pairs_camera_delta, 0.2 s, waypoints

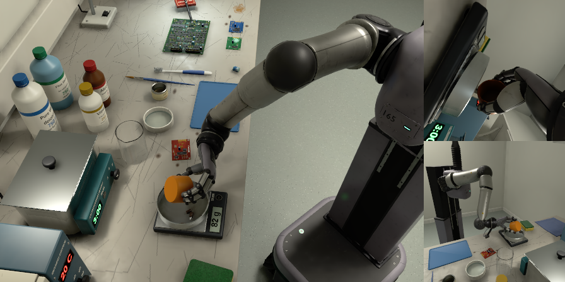R -66 111 859, -79 59 -16, 51 50 -70, 52, tips 13 6 105, 18 70 105, 4 72 105, -10 71 102. Camera 1671, 0 -64 -77

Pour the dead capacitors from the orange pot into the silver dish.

position x=+3 y=-16 z=+3 rotation rx=-2.0 ry=+5.3 rz=-1.7 grip=-15 thumb thumb_x=-1 thumb_y=+14 thumb_z=-1 index index_x=+0 index_y=-7 index_z=-1 middle middle_x=+0 middle_y=-5 middle_z=-1 ring ring_x=+0 ring_y=-2 ring_z=+0
